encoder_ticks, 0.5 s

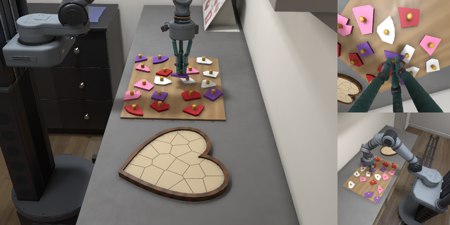R joints 2 -14 43 94 -23 53 -3, 615 40 883, 0 -12 -99, -12 99 -12, 14. Torso joints 756. Base. Camera 655 -1361 1622, -5 83 -56, 100 6 0
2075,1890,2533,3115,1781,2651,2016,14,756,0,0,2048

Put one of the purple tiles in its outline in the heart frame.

2220,1947,2546,3080,1822,2649,1755,8,756,0,0,2048
